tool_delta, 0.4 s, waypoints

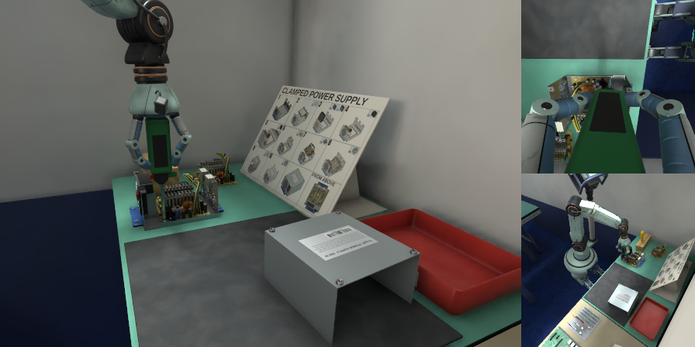R -199 189 651, 3 100 -2, -100 3 9, 40, tips 0 -28 146, 25 16 145, -23 12 145. Base. Camera 330, 0 31 95, 100 -1 0

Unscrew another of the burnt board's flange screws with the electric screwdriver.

R500501508500500500485t500530486i466479479m534482477 B500500500
